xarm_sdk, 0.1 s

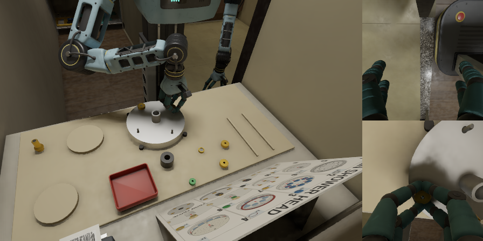R 330 -129 855, 1 0 -100, 14 -99 0, 0, tips 19 -6 132, 19 5 130, -19 7 132, -19 -3 130. L 0 310 578, 0 0 -100, 0 -100 0, 112, tips 19 66 131, 19 -66 131, -19 -66 131, -19 66 131. Base. Camera 818 -359 1358, -60 33 -73, 41 91 8
right.set_servo_cartesian([329.6, -129.2, 855.2, 179.8, -0.3, 8.3])
right.set_gripper_position(0)
right.move_thumb(19.3, -5.9, 131.6)
right.move_index(18.6, 4.8, 130.4)
right.move_middle(-18.6, 7.5, 132.0)
right.move_ring(-18.6, -3.1, 129.8)
left.set_servo_cartesian([-0.1, 310.3, 577.5, 180.0, 0.1, 0.0])
left.set_gripper_position(850)
left.move_thumb(18.6, 66.1, 131.0)
left.move_index(18.6, -66.1, 131.0)
left.move_middle(-18.6, -66.1, 131.0)
left.move_ring(-18.6, 66.1, 131.0)
base.move(0.0, 0.0, 0.0)

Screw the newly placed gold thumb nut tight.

right.set_servo_cartesian([329.4, -130.1, 856.0, 179.8, -0.2, 10.3])
right.set_gripper_position(48)
right.move_thumb(18.3, -15.9, 130.6)
right.move_index(18.6, 14.8, 130.4)
right.move_middle(-18.6, 14.5, 130.0)
right.move_ring(-18.6, -15.1, 129.8)
left.set_servo_cartesian([-0.2, 310.2, 577.6, 180.0, 0.1, 0.0])
base.move(0.1, 0.1, 0.0)
